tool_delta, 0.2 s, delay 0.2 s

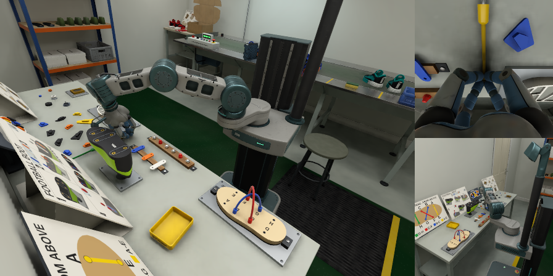R -336 587 855, 20 95 24, -8 -23 97, 9, tips 0 -14 158, 14 0 158, 0 14 158, -13 0 159. Base. Camera 609, 4 57 82, 100 -7 0

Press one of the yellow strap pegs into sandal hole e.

R499501505500499500491t500505498i493500498m500493497r508500496 B500500500
